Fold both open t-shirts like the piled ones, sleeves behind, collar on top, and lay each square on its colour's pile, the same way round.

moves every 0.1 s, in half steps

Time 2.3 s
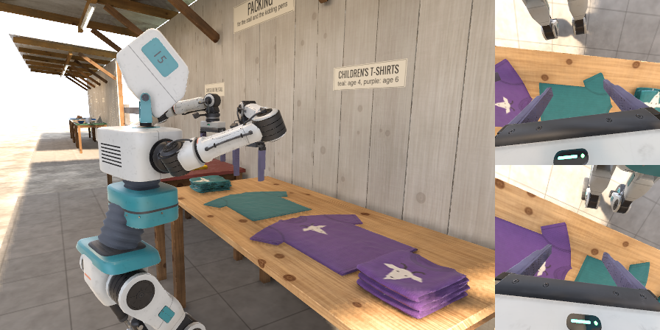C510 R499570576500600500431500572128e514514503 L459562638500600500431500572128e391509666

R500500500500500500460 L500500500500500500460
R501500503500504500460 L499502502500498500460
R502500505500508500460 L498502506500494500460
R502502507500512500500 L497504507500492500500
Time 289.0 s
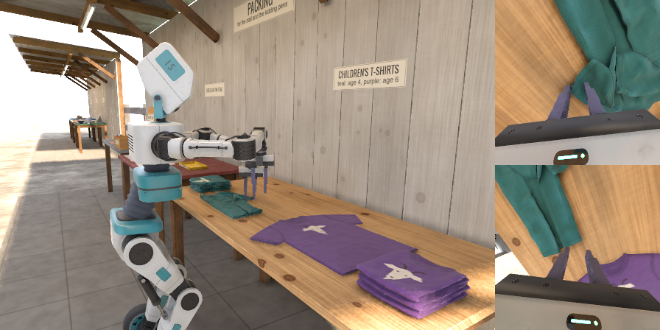C510 R512599627500600500600500496040e495538555 L501625691495600500400495495027e438543724

hold
L500506500500500500492
hold
L500506500501500498492
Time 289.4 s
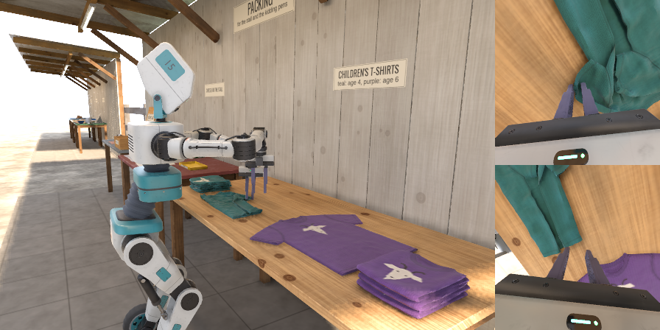C510 R512599627501600500600499496040e495538555 L501625691495600500400495495012e439543724

hold
L500506500498500499495
hold
L500506500500500500497
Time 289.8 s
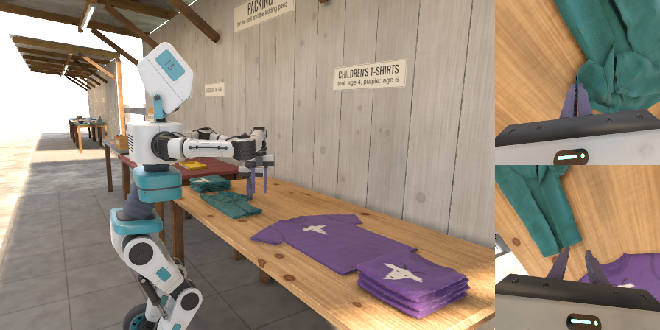C510 R512599627500600500600499496040e495538555 L501625691496600499400496495004e438543725

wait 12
L500508500
hold
L500506500
hold
hold
hold
hold
L497490503
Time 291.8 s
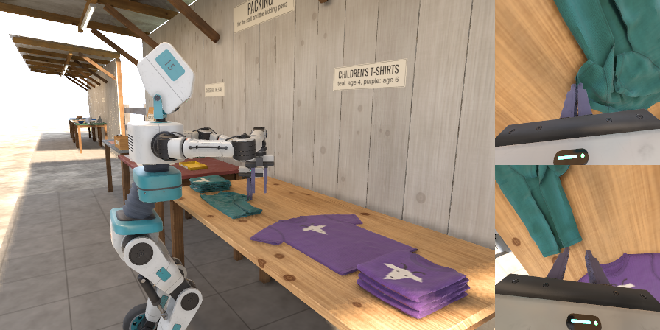C510 R512599627500600500600499496040e495538555 L501625691496600500400496495004e438543725

L493476506501498498500
L488466508
L486458510499496497500
L479456509500494496500
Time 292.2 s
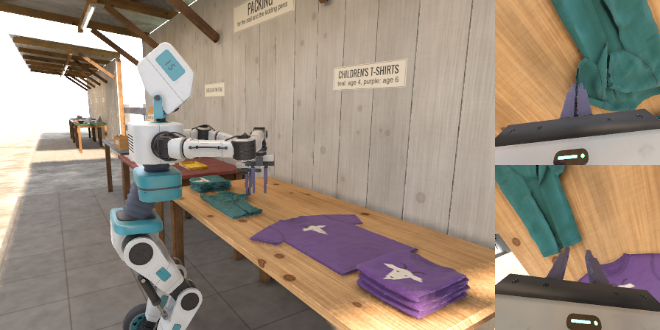C510 R512599627500600500600500496040e495538555 L499618693497600499400497493004e436539729

L475454510502494494500
L467458509502492494500
L459464508502490494500
L447468505502490494500
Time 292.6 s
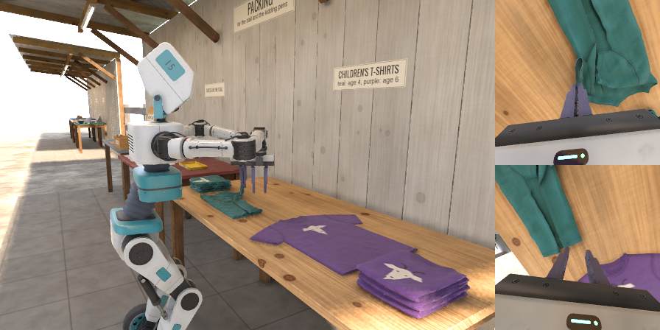C510 R512599627500600500600500496040e495538555 L491608695503600501401503487004e429532738

L440472501505488493500
L436476495505486491500
L434480492504486491500
L438488487503488493500
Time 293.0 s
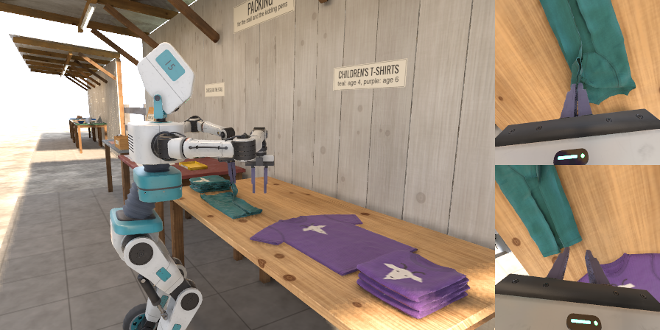C510 R512599627500600500600500496040e495538555 L477603694510599505403511477004e421527746

L445496481503488493500
L450504479505488491500
L450512479504490491500e496490500
L451522477503490493500
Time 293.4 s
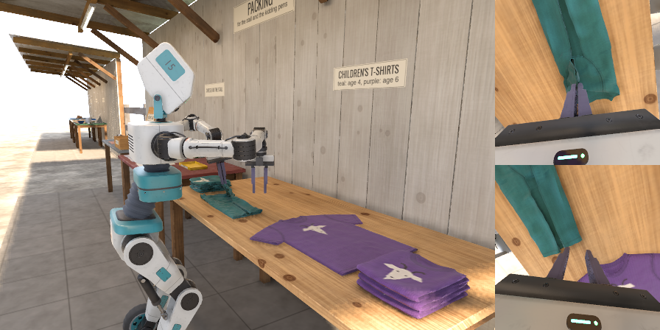C510 R512599627500600500600500496040e495538555 L466603689517598509407519470004e418525748

L451530477503490493500
L455536477504492491500
L459540478504494491500
L465538480503494493500
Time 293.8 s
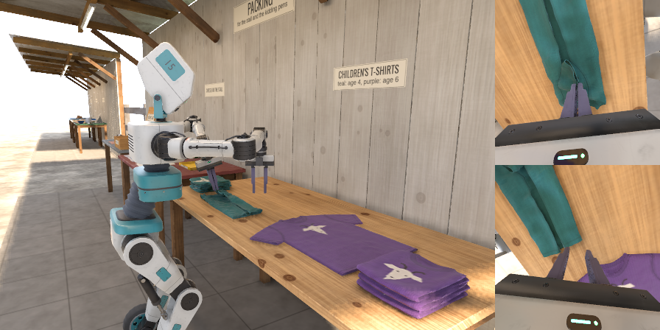C510 R512599627500600500600500496040e495538555 L456611684523596513410526465004e421527745

L470534484500494494500
L476528489502496494500
L482522491501498496500
L491512495
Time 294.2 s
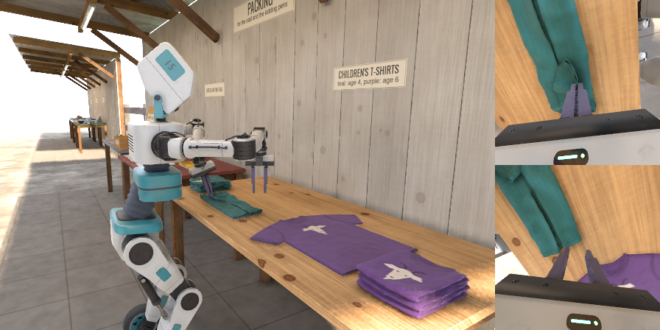C510 R512599627500600500600500496040e495538555 L450617681527595515413531462004e425532743

hold
L500502500
hold
L500500500
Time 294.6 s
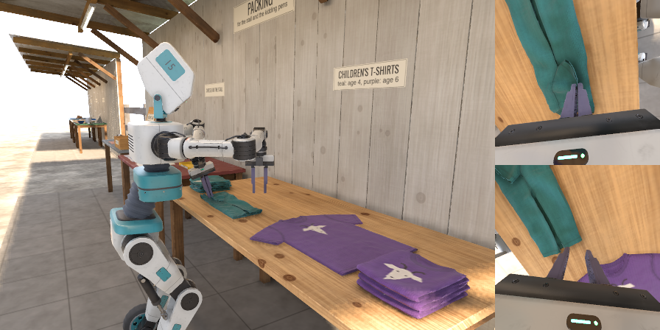C510 R512599627500600500600500496040e495538555 L450618681527595515413530462004e425532742

hold
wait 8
L502502501501500498500
L505504504501498496500
L507506505501498496500
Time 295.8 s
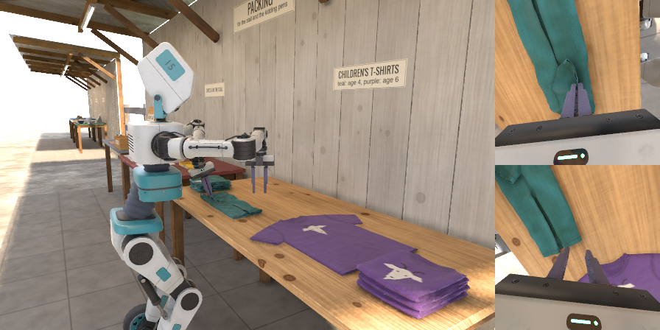C510 R512599627500600500600500496040e495538555 L451619682528595516413532462004e425532742

L507508505502498494500
L509510505502496494500
L509508504502496494500
L507506503502498494500
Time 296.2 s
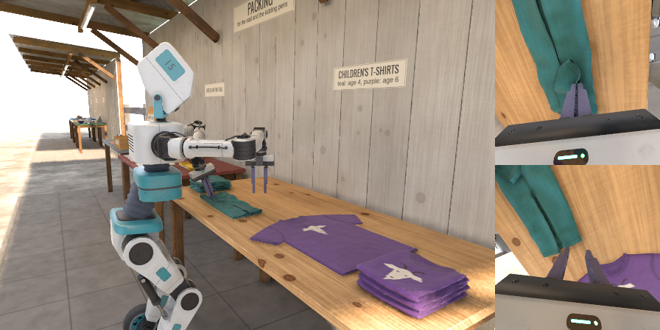C510 R512599627500600500600500496040e495538555 L452620682531593518416536460004e426534742

L505504504
L501504503501500498500
L502502501
hold
hold
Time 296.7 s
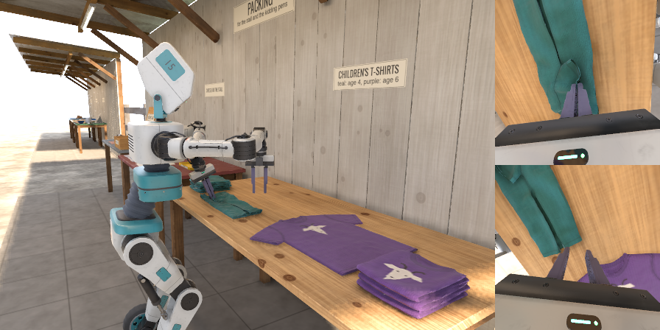C510 R512599627500600500600500496040e495538555 L453621683533593519416537461004e426534741

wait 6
L500500500500498500519
hold
hold
hold
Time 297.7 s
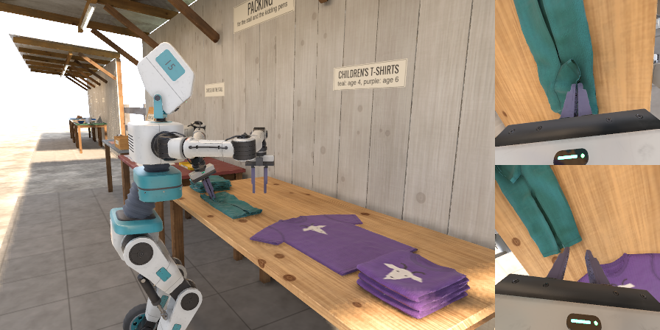C510 R512599627500600500600500496040e495538555 L453621683532593519416537460004e427535741

hold
hold
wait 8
L498500499
L495500496
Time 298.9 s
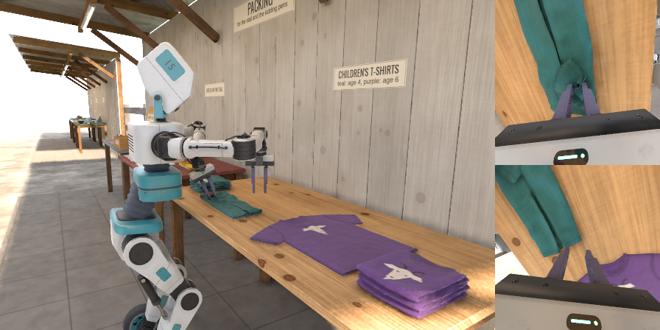C510 R512599627500600500600500496040e495538555 L453621683532593519416537460023e427535741

L493500495
L491500495
L491500495
L492500493e507492494
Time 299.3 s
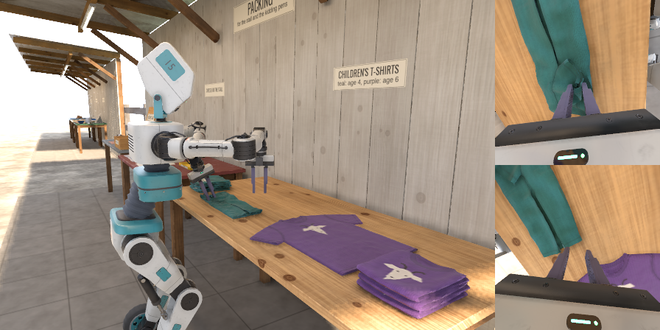C510 R512599627500600500600500496040e495538555 L451621682533593519416538460023e427535740

L490500492498500499500e505494493
L488498493e503502493
L488498493500498500500
L490498492
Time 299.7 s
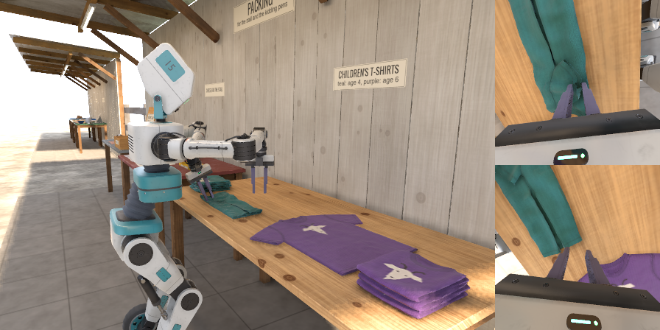C510 R512599627500600500600500496040e495539555 L449621680533593519417538459023e429535739

L490498492498498499500
L489498494498496499500
L489496496497496501500
L491494496497494503500
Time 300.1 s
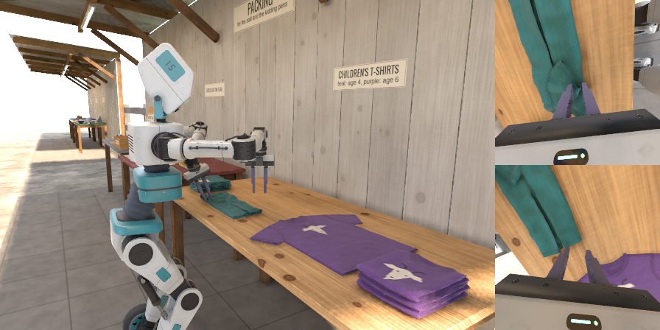C510 R512599627500600500600500496040e495539555 L446620678532593518418537457023e429535738

L492488499494492504500
L492480499491490507500
L492476499490486509500
L493474502489484511500
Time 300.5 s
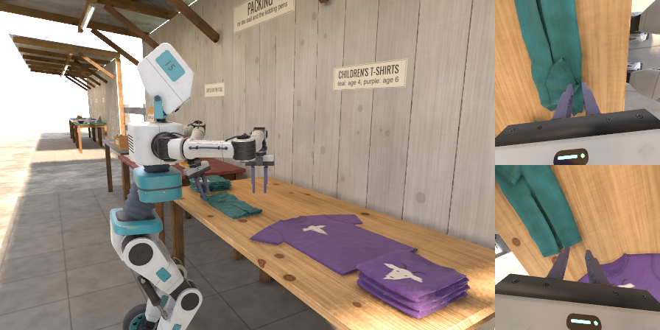C510 R512599627500600500600500496040e495539555 L444616678526595515420530448023e426533741

L495476502489484511500
L496476505490482509500
L499478508490480509500
L502480511491480507500
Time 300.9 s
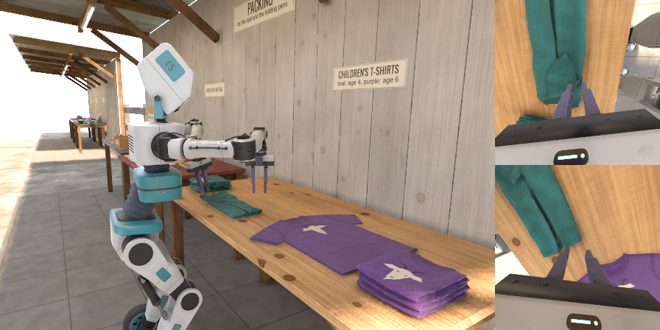C510 R512599627500600500600500496040e495539555 L444611679517598510426519435023e421532746

L506482517491476507500
L511480521491472507500
L517480528491470507500
L520482531493468508500
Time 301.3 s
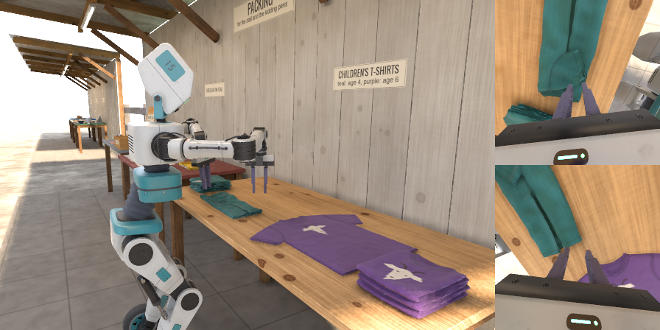C510 R512599627500600500600500496040e495539555 L446606684510599505441510420023e415531751

L521482534493466508500
L523484535493466506500e475488516
L523486535495466507500e480490514
L524488533495466507500
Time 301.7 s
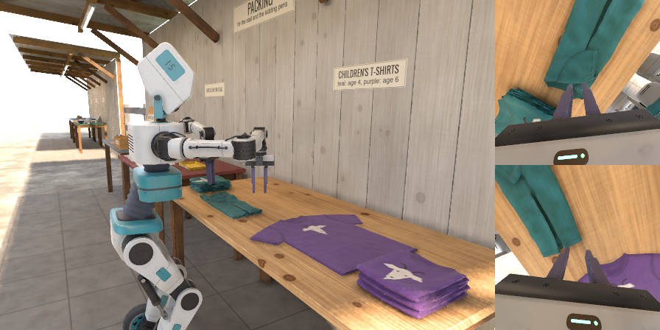C510 R512599627500600500600499496040e495538555 L451602692503600502463503407023e409530755

L523494530496466505500
L521498529499468504500
L520498527499468504500
L520500525499468504500
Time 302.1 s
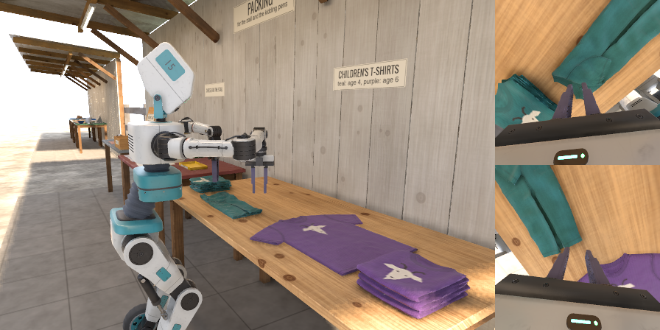C510 R512599627500600500600500496040e495538555 L456601698499600499488499401023e407530756

L520502525499470504500
L520502525499470504500
L519502522499470504500
L519504522501472503500
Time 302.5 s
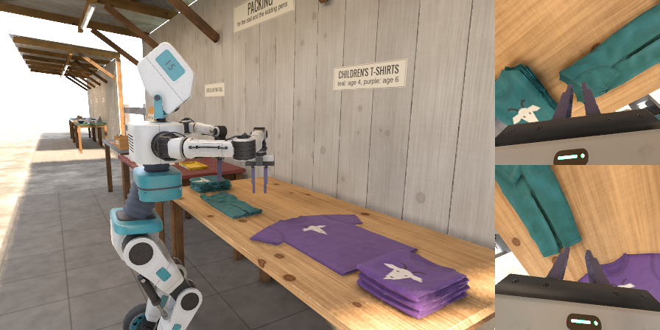C510 R512599627500600500600500496040e495538555 L460602704496600497512498401023e407531756

L518504520501474503500
L517504517501474503500
L515506516501476503500
L513506516499480502500
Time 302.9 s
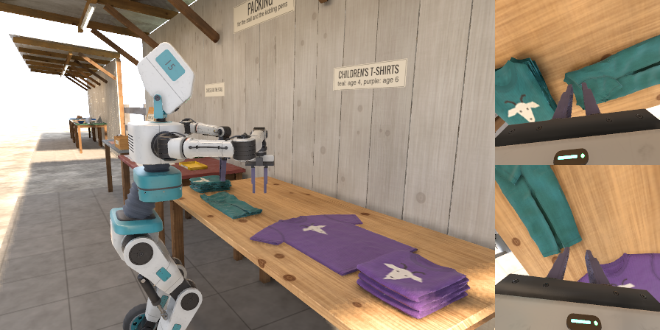C510 R512599627500600500600500496040e495538555 L464603708495600497532499405023e408532756

L512506513500482500500
L511506511502484501500
L512506509502486501500
L510506508500488500500
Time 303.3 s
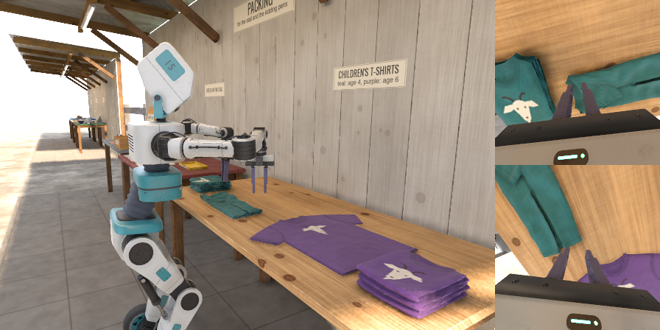C510 R512599627500600500600500496040e495538555 L467604710494600497544500410023e409533755

L508506507500490500500
L506504507502492501500
hold
L502500501500498500500
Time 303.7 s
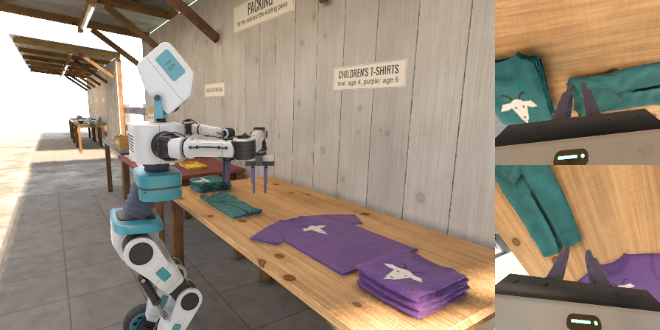C510 R512599627500600500600500496040e495538555 L468605711494600497549500413023e409533755

hold
hold
R492500505500504500503 L499500502500500500520
R482500513500508500500
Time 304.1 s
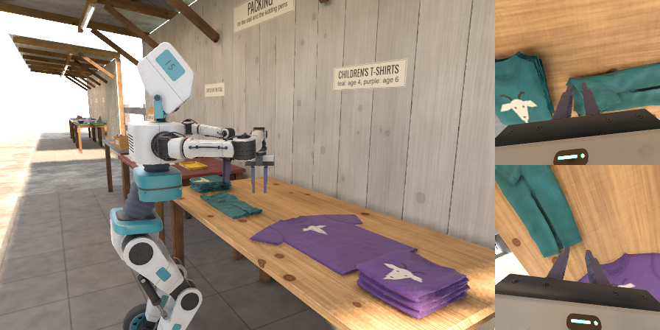C510 R511599628500600500600500494040e495538555 L468605712494600497549500413023e409533755

R476500519500510500500
R473500522500512500500 L499500502
R467500526502516501500 L499502504
R461502530502518501500 L497502503
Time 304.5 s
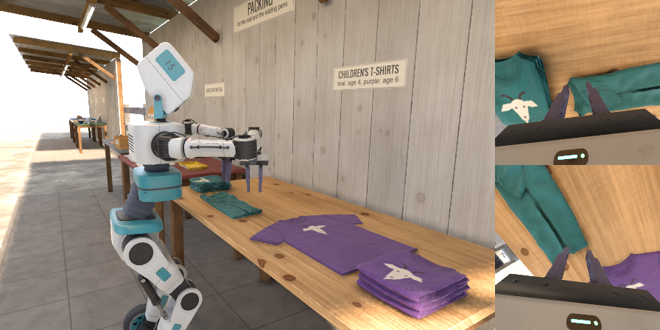C510 R505599633500600500599500484043e496538558 L468605712494600497549500413043e409533755

R455502534500520500500 L497502503
R452502537501522498500 L499502504
R448502540501522498500 L499502504
R444502545502524501500 L499502504
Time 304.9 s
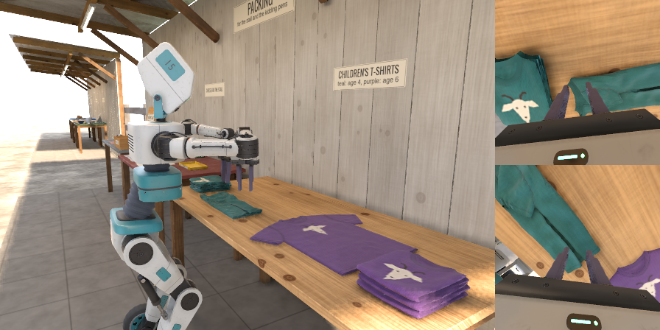C510 R494599641502600500595499469043e498538566 L467606713494600497549500413043e408533756

R443504549502526501500 L499504504
R440504550502526501500 L497504501
R441504548502526501500 L497504501
R443504549503524499500 L499504502
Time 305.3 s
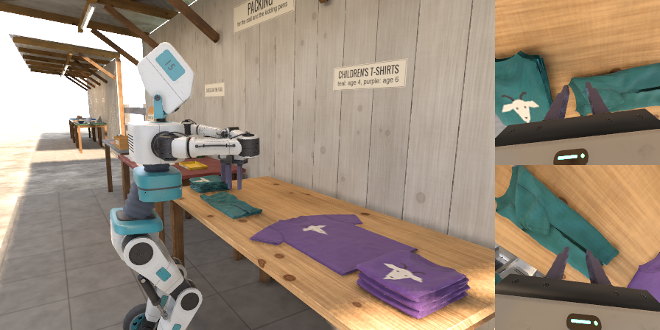C510 R481600652502600501587499450043e499539579 L467607713494600497549500413043e408534756

R445506550503522499500e498494561 L499506502
R445506550502522501500 L499506502e497496501
R447504550502522501500 L499504502
R447506550503522499500 L500504500
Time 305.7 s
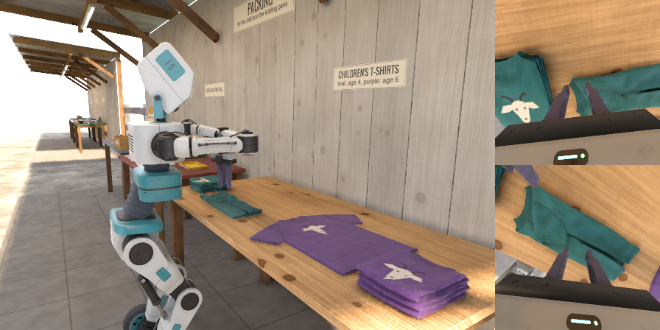C510 R469601663503600502577499436043e498538593 L467608714494600497549500413043e408533756

R443510553503522499500 L498506499
R442512557503520499500 L498506499
R441512559503520499500 L498506499
R441514559503520499500 L496506499
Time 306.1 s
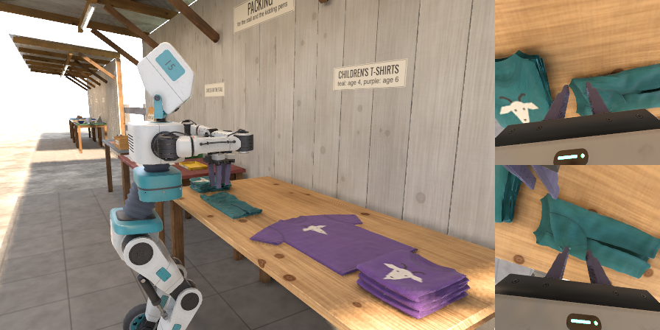C510 R456604675504600502565499424043e493538610 L466609714494600497549500413043e408534756

R445516556503520499500 L496508499
R448518553503518499500 L498508499
R454518549503516499500 L499508497
R461520541504512500500 L497510497
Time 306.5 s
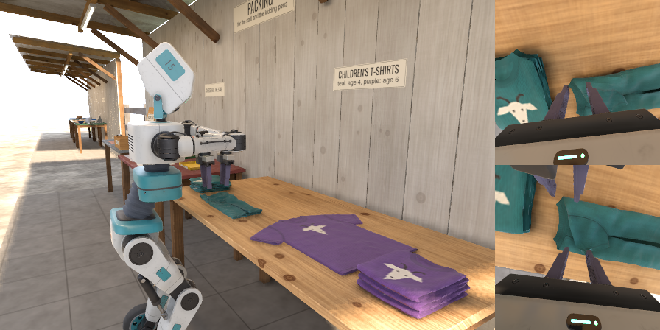C510 R444608687506600503554499416043e485540625 L466611713494600497549500413043e407535756

R471520532504508501500 L496510499
R481520523502506501500 L498510499
R490520515 L500512500
R494520511 L500516500
